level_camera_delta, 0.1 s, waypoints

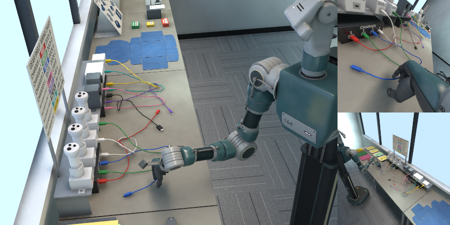R -104 1129 1160, -14 99 -4, -29 0 96, 19, tips 15 24 124, 15 71 125, 6 44 72, -9 40 64, -21 39 58. Base. Camera 1168, -3 57 82, 100 5 0

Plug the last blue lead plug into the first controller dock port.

R508493501501499500498t500500500i500499500m500500500r500500500l500500500 B500500500
